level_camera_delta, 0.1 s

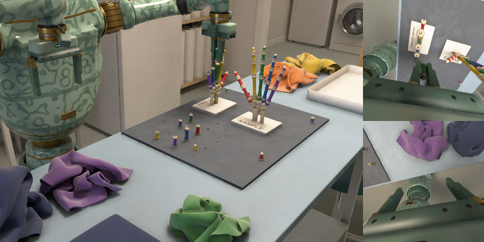R -309 351 946, 0 100 0, -66 0 -75, 110. L 132 375 1317, 0 100 -2, 76 -2 -65, 14. Base. Camera 1391, 1 43 90, 100 -2 0

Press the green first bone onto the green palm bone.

R500500500500500500500 L507491535500500501486 B500500500
